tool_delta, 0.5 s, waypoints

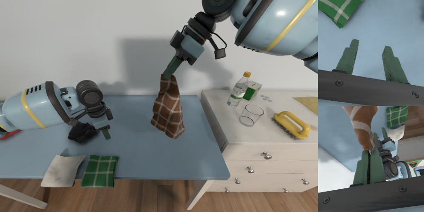R 25 169 357, -53 85 0, 0 0 -100, 2. L -232 432 331, -1 100 -1, -49 1 87, 40. Base. Head 0 40. Camera 1340, 0 64 77, 100 0 0

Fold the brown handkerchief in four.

R500500500500500500498 B500500500
